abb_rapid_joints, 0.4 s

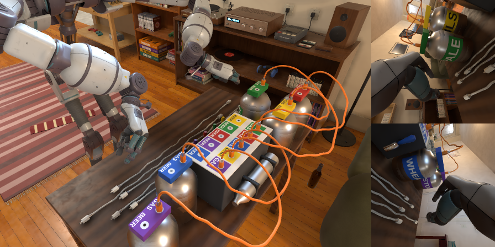R joints 124 30 -134 111 39 -99 93, 701 -270 171, 1 -71 -70, 96 -19 21, 24, tips 21 27 153, 22 89 155, 9 54 93. L joints 99 56 -101 114 14 -95 62, 706 388 171, 6 70 -72, -98 -9 -16, 24, tips 21 -27 153, 22 -89 155, 9 -54 92. Torso joints 479. Base. Camera 1249 -584 781, -51 59 -63, 76 65 -1
T_ROB_R: MoveAbsJ [123.8,30.4,-134.2,111.3,39.0,-99.0,92.8], vmax, fine, tool0;
T_ROB_R: g_MoveTo 24.0;
T_ROB_R: Set_thumb [21.3,27.0,152.8];
T_ROB_R: Set_index [22.4,88.7,154.7];
T_ROB_R: Set_middle [8.9,54.1,92.8];
T_ROB_L: MoveAbsJ [98.6,56.2,-100.7,114.1,14.2,-94.7,61.8], vmax, fine, tool0;
T_ROB_L: g_MoveTo 23.8;
T_ROB_L: Set_thumb [21.1,-27.2,153.1];
T_ROB_L: Set_index [22.0,-88.8,154.8];
T_ROB_L: Set_middle [8.7,-54.1,92.4];
Set_torso [479.5];
Set_base [0.0,0.0,0.0];

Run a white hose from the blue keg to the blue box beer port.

T_ROB_R: MoveAbsJ [115.6,33.0,-134.0,110.7,29.3,-101.1,80.5], vmax, fine, tool0;
T_ROB_R: g_MoveTo 24.1;
T_ROB_R: Set_thumb [21.4,27.0,152.8];
T_ROB_R: Set_index [21.8,88.8,154.2];
T_ROB_R: Set_middle [8.9,54.9,92.1];
T_ROB_L: MoveAbsJ [96.2,55.3,-108.4,112.0,6.8,-95.6,57.5], vmax, fine, tool0;
T_ROB_L: g_MoveTo 23.5;
T_ROB_L: Set_thumb [21.3,-26.9,153.7];
T_ROB_L: Set_index [21.9,-88.7,154.8];
T_ROB_L: Set_middle [8.7,-54.1,91.8];
Set_base [0.0,-0.1,0.0];
